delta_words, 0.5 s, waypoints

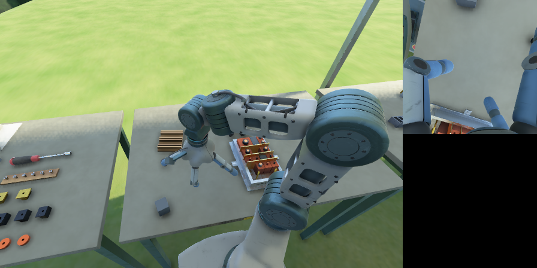R -9 543 354, 1 100 2, 17 -2 99, 82, tips 0 -51 157, 124 0 138, 0 50 158, -124 0 138. Base. Camera 651, 0 71 70, 100 0 0

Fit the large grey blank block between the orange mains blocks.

R left 122 down 23 near 92 tipnear 1 ccw 35 open 1t500501500i500500501m500500500r500500500 B500500500
